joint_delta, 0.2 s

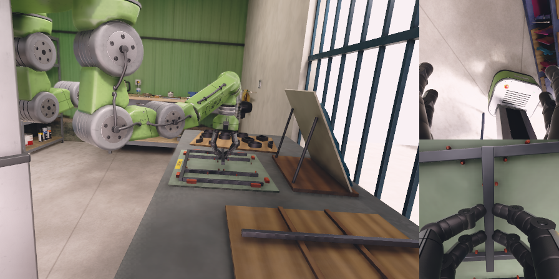R joints 7 -5 85 37 115 155 -15, 530 -247 58, 2 2 -100, -54 84 0, 5, tips 18 -10 145, 18 11 146, -18 10 146, -18 -11 145. L joints 23 4 85 26 64 -153 145, 520 382 78, 0 0 -100, 23 -97 0, 126, tips 18 74 147, 18 -74 147, -18 -74 147, -18 74 147. Torso joints 644. Base. Camera -292 -726 314, 82 54 -21, 56 -82 7

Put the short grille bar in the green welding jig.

R485507480495543449537495t500533478i500454463m500455464r500544466 L501498500502500501499500 T501 B500500500
